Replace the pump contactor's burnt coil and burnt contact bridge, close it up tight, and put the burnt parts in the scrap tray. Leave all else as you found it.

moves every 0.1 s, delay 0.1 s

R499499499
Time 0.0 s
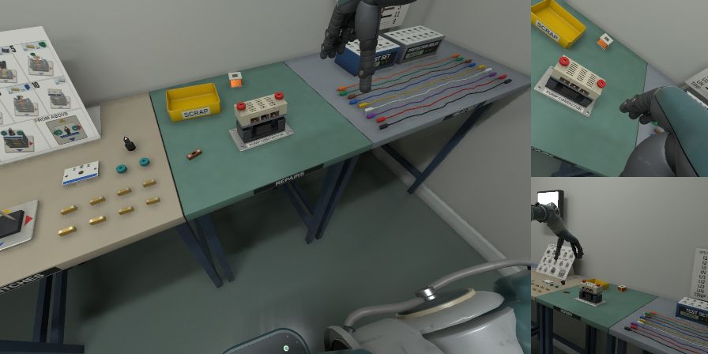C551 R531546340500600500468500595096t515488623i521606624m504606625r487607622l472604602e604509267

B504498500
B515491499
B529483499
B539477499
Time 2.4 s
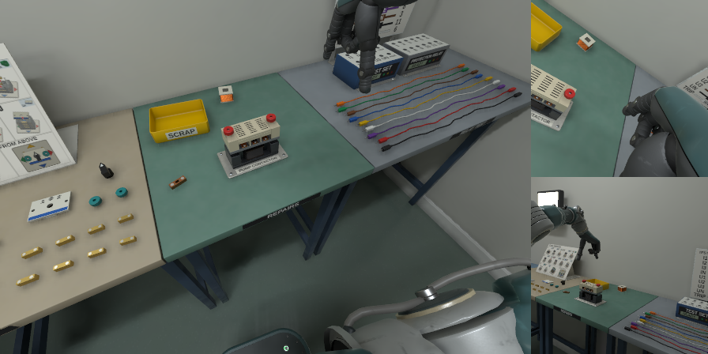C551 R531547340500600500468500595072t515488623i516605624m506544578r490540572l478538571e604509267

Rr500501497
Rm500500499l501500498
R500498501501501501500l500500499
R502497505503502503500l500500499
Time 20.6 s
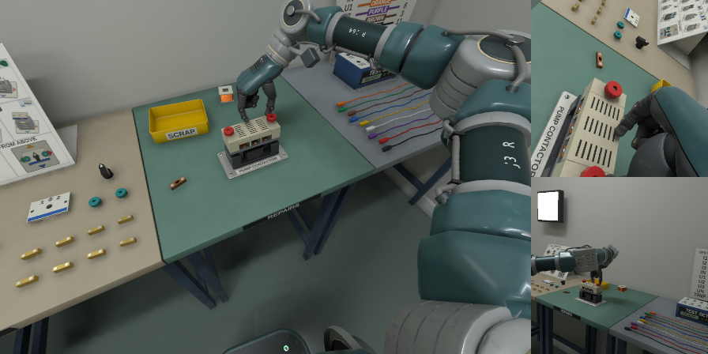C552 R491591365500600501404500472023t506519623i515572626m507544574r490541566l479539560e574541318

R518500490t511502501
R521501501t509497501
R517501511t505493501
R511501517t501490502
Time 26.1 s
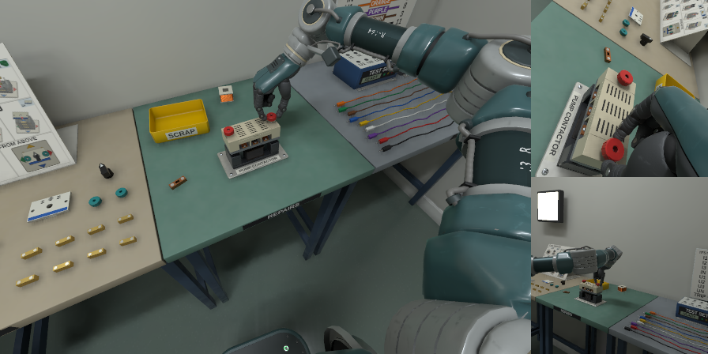C552 R501591368500600501404500472012t515526624i515564625m507544574r490541566l479539560e577542317

Rt501512497i502490497m500500497r500500497l500500497
Rt501514496i502487495
R500499498500496500500m500500497r500500497l501500497
R500499498500475500500t501514497i502487496m500500497r500500497
R499499498500453499500t501513497i502486496m500500497r500500497l501501498
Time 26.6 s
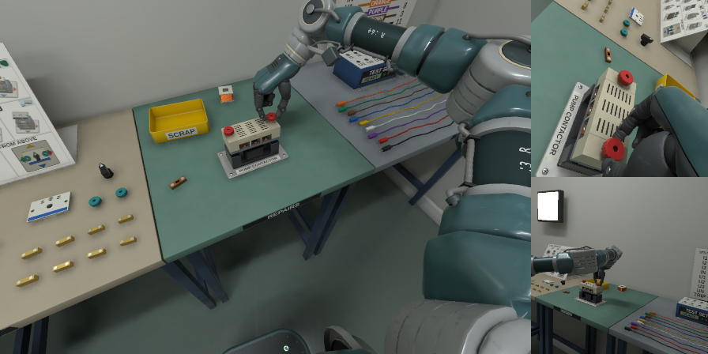C552 R501591368500600501405500470009t515529624i516563625m507544571r490541563l479539556e577542317

R499499498500442499500m500500497r500500497l500500498
R499499498500441500500m500500497l500500498
R500499498500451500500m500500497r500501497l500500498
R500499498500461499500e459495507
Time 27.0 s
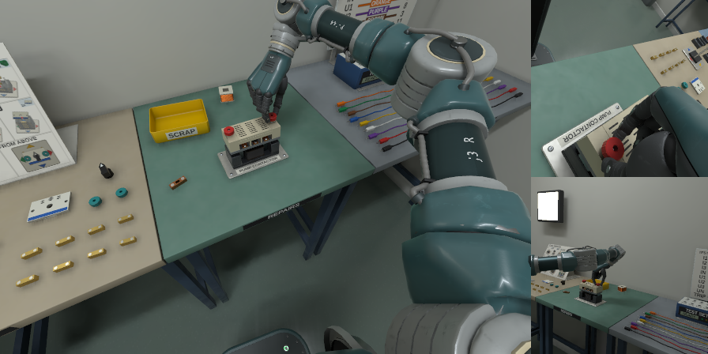C552 R501591368500600501459501409009t516529624i515563625m507544566r490540559l479539553e552544326

R500499498500467499500m500500497l500501499e465484502
R499499498500468499500m500501498r499501498l500501499e465473497
R500499498500466500500e464470495
R500498499500464500500e468476493
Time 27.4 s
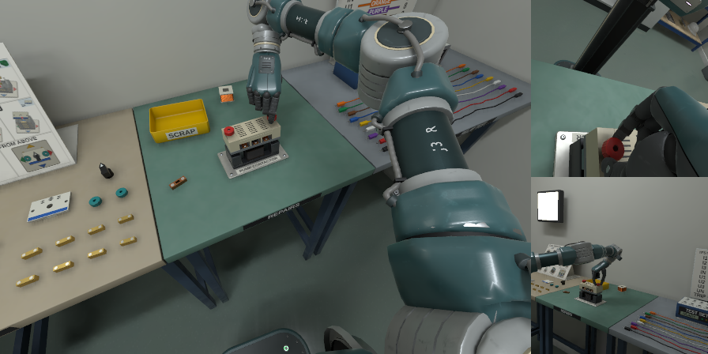C552 R501591368500600500507500400010t516529624i515563625m507544563r490542557l479540552e539534325

R500499499500463500500t500513496r500501499l500501499
R501500498501463499500e486489497
R501500499501463499500
R500499499500463500500
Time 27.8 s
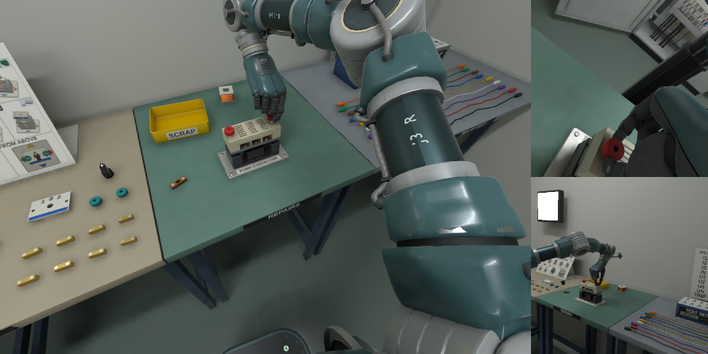C552 R502591368500600501558501418010t514529624i515563625m507545563r490543556l478541551e533527323

R500500498500463500500
R500500499500463500500e503485494
R500499499500463500500
R499499499500464499500
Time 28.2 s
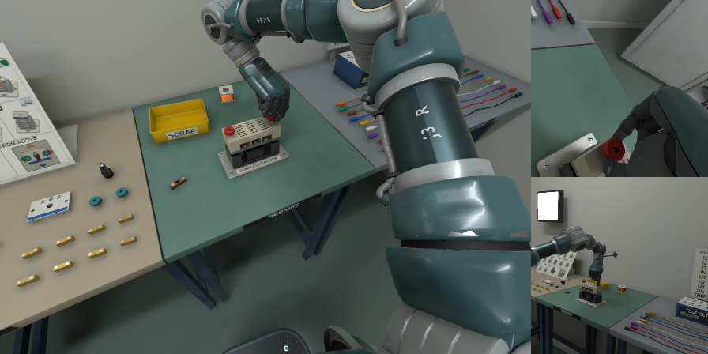C552 R502591368500600501589500454010t514529624i515563625m507545563r490543556l478541551e534522321

R500500499500464500500
R500500499500466500500
R500499498500474500500
R499498499500484500500
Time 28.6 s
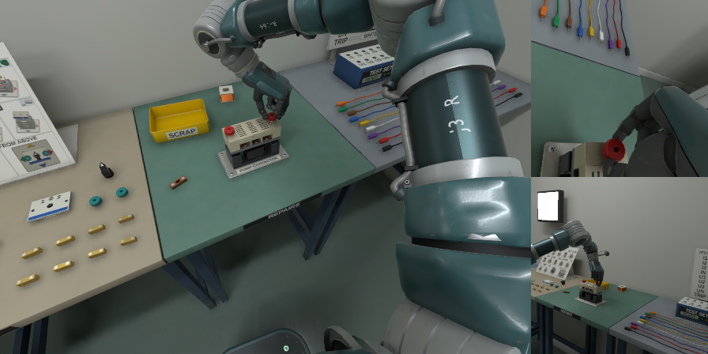C552 R502591368500600500600500510010t514529624i515562625m507545563r490543556l478541551e541516318

R499497499500493500500
R499496499
Rt503514497i502487496
hold
